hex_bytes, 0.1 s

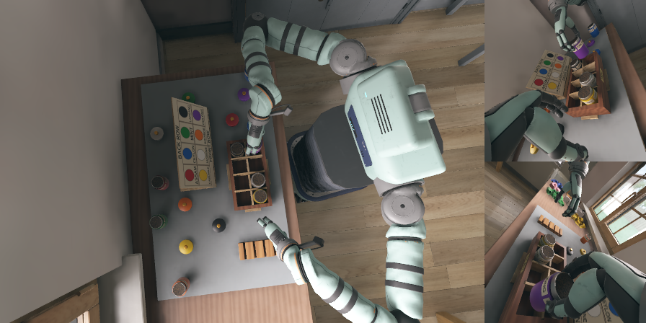R 39 944 196, 0 100 0, -34 0 -94, 43, tips 13 11 104, 18 67 105, 3 66 105. L 92 941 -80, 0 100 0, 72 0 -69, 59, tips 12 -3 104, 18 -75 105, 3 -75 105. Base. Camera 1105, 0 99 14, 100 0 0

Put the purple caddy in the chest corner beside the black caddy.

7FD7F9860800800800A8780080080080080080080080080080080080080080080041A800800800800800800800800800800800800
